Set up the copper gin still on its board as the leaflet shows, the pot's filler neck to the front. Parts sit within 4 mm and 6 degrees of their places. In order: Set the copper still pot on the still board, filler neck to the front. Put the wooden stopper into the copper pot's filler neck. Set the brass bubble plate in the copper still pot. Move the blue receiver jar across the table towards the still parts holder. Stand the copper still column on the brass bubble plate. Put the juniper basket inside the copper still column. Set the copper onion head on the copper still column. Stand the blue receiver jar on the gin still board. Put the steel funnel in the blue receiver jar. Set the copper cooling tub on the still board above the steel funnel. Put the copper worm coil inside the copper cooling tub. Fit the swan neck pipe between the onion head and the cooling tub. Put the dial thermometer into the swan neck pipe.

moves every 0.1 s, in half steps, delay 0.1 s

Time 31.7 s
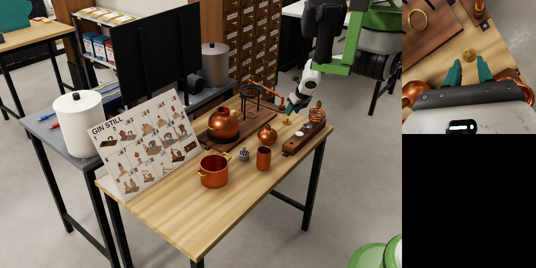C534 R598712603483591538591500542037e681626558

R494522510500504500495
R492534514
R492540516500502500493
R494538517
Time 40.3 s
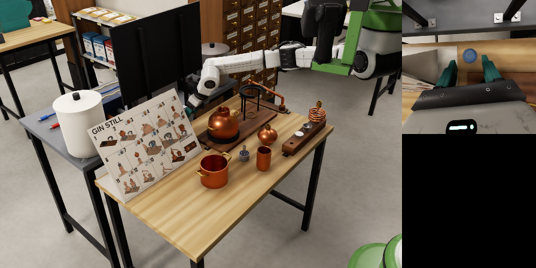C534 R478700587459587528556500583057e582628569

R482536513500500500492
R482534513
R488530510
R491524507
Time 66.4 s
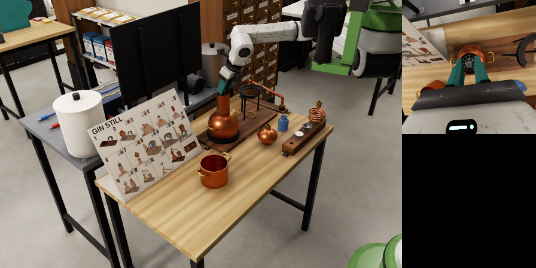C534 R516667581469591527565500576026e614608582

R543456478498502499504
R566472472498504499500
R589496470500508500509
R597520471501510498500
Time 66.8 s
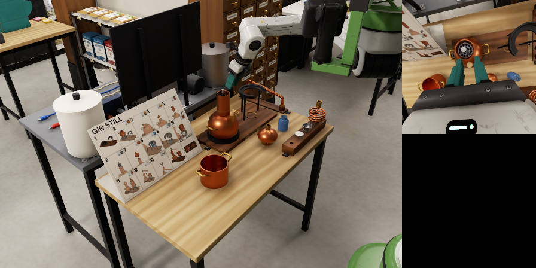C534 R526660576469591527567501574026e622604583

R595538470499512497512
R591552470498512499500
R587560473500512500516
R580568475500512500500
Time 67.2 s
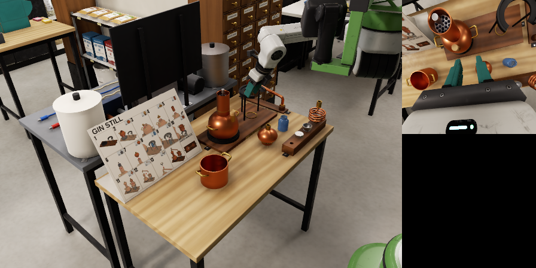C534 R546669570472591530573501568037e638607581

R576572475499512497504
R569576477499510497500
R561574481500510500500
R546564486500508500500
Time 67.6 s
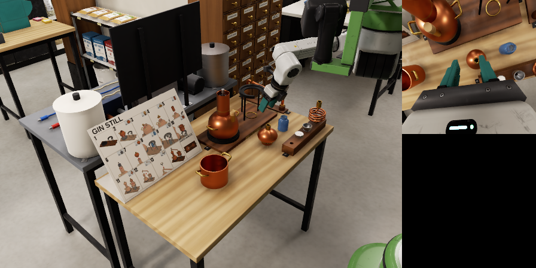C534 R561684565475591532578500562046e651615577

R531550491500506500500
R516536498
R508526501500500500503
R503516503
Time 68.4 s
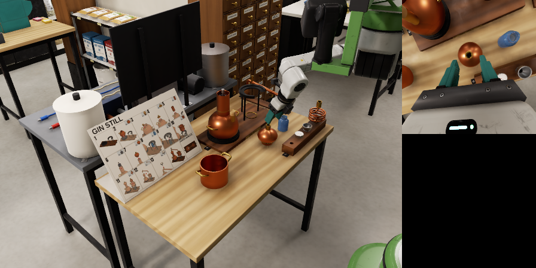C534 R567696564475591533580500560049e658623573

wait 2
R496510505501500498497
R493522508501502498493
R491534512
R491540514498500499491
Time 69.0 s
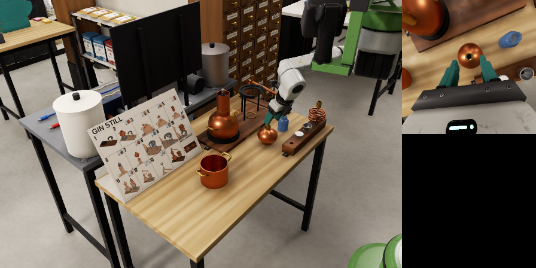C534 R566699565476591533580500559049e656625573

R491536514
R491530512
R495524509
R495518507
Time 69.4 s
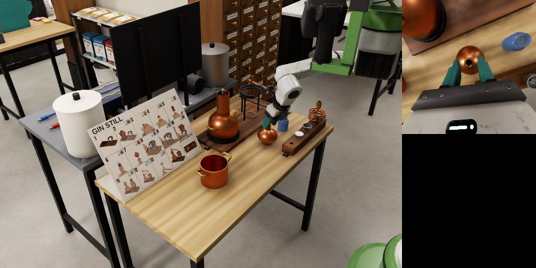C534 R564706568476592532580500560040e655628572

R497510503
hold
hold
R500500500502500501460
hold
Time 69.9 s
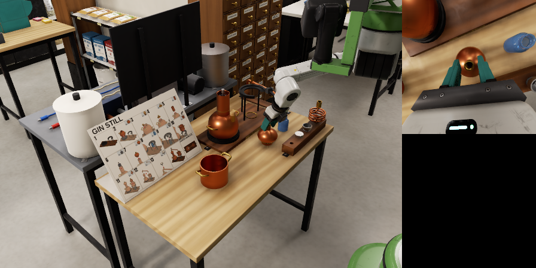C534 R564708568476592532580500560040e654630572

R500498500500500500500
hold
hold
hold
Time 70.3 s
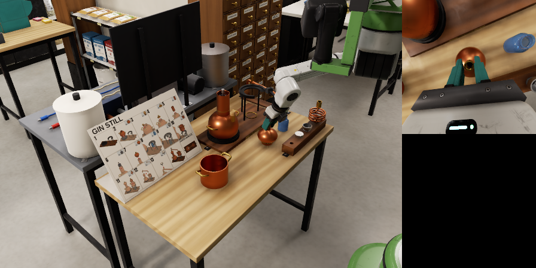C534 R564708568476592533580500560022e654630572

hold
hold
R498484499e498488506
R495466502e496474511
R483440504500498500500
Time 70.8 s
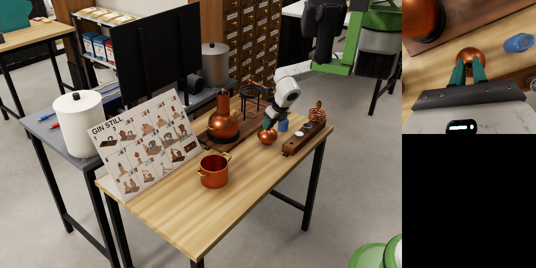C534 R564707568476592532580500560021e654629572

R474418507500496500500
R465404508500492500500
R462398511500492500500
R459396512500492500500
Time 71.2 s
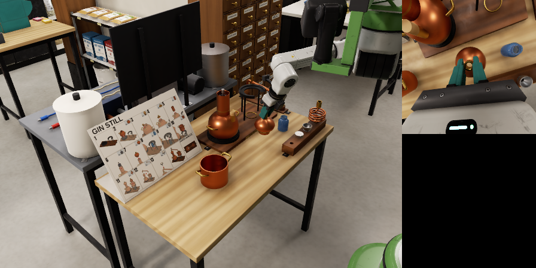C534 R559692570476592532578500562021e650620576

R457398511500492500500
R453400512499490502500
R450402513499490502500
R445404515502492501500
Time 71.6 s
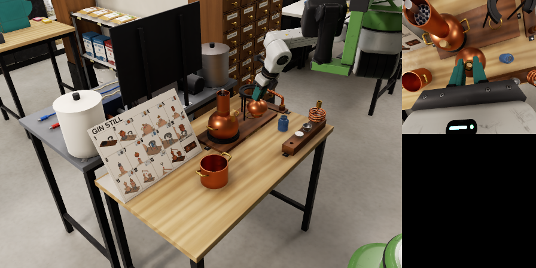C534 R550671572474592529575500567021e643607580

R440408516502492501500
R433412517500490500500
R429418518500490500500
R421432521502492501500
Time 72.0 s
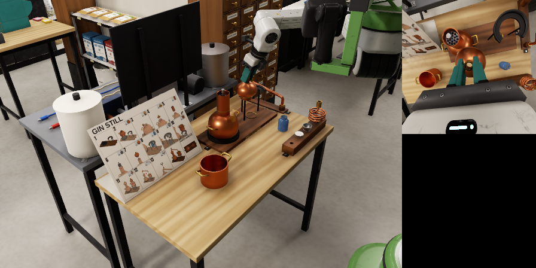C534 R537651575472592528570500572021e633596582

R416448524502494501500
R423474522499494502500
R439496515
R462512511502498501500
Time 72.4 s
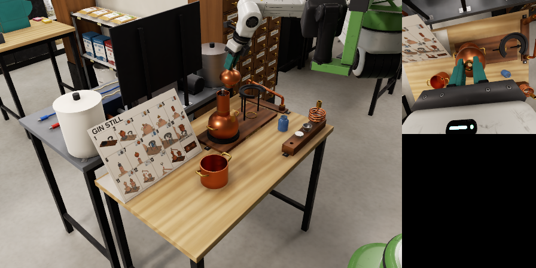C534 R521641580470592526566500575021e619591582

R478516507502498501500
R490512503
hold
hold
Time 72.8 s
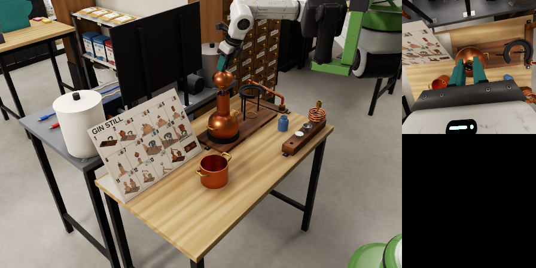C534 R515643581470592526565500576021e614593582

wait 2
R503508499
R503518499
R503522499
R502518501
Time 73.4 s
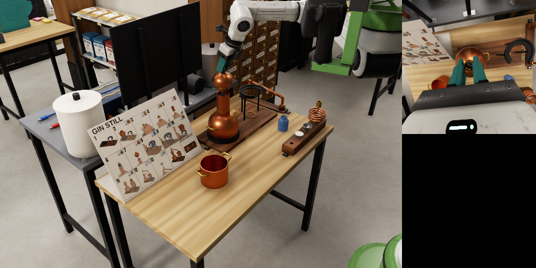C534 R515645581469592526565500576021e614594582

R502516501
R500516500
R501516498
R501514498
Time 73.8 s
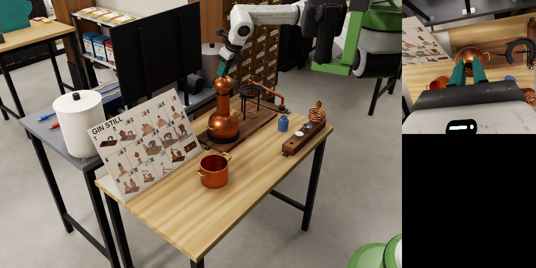C534 R515650581470592526565500576021e614596582

R500514500
R500514500
hold
hold
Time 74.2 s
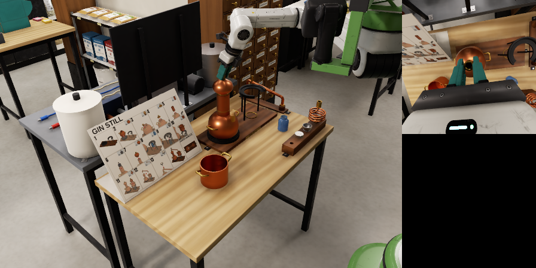C534 R515653581470592526565500576021e614598582

hold
R503502499500500500515
hold
R500502500
R500502500
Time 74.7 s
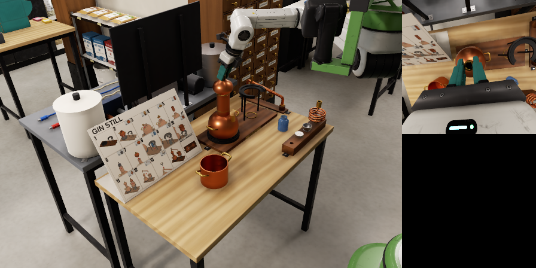C534 R515653581469592526565500576026e614598582

hold
hold
hold
hold
R506484496
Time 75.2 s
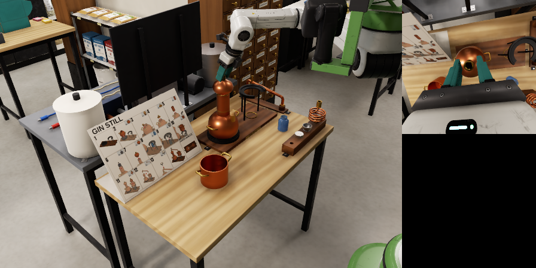C534 R515653581469592526565500576036e614598582

R512468492
R529454492498502499500
R547454494497504497503
R575470505496508494500
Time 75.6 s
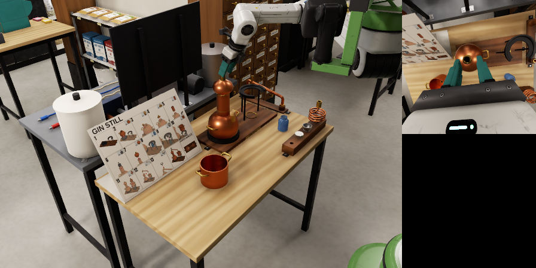C534 R519647580470592526566500575036e617595582

R599494516493510491506
R608518524491514490500
R607536524489516489507
R601552522487516489500
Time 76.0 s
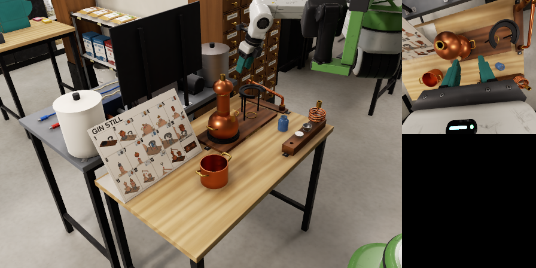C534 R539647583477595523572500570044e632593582

R597560522487516489503
R591568520487518489500
R586574516487518489503
R582578516487518489500
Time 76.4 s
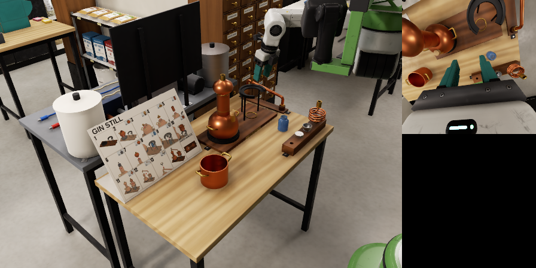C534 R559660588487598517580500560050e648599579

R578582515486516491500
R573588515486516491500
R568590513486516491505
R562588511488516493500
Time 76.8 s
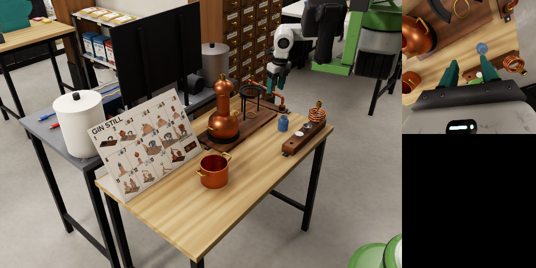C534 R577680591497600507587500549055e660610574

R558584511490514494500
R546570509491510495500e520544482
R532554506494506498500
R518540503
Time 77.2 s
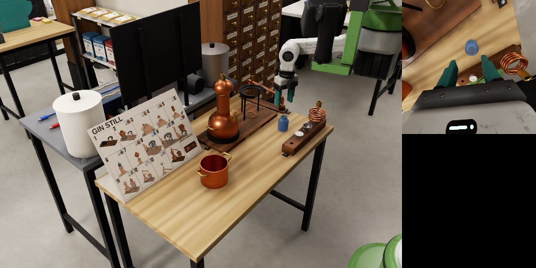C534 R586694593500600500591500542055e663617571

R510530502
R504516501501500498500
hold
hold
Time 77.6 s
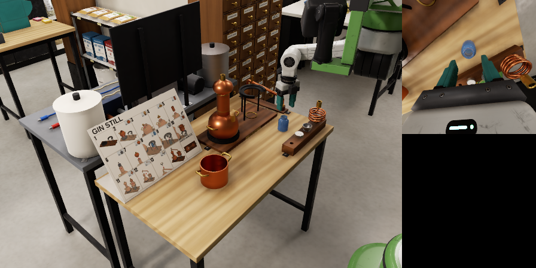C534 R588699593500600500591500542055e664621570

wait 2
R500512500
R500526500499500502495
R500538500
R500544500500500500493
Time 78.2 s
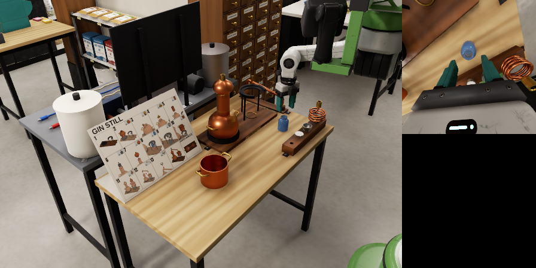C534 R588702593500600500591500542055e664623570

R500542500
R500536500
R500528500
R500520500
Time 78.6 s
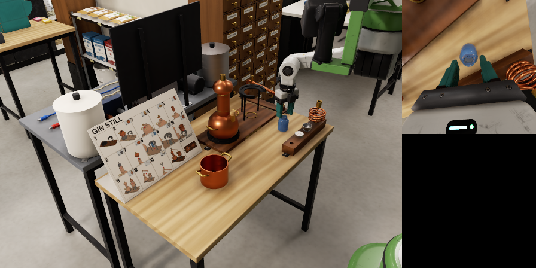C534 R588710593500600500591500542048e663627569

R498510499
hold
hold
R501500498500500500460
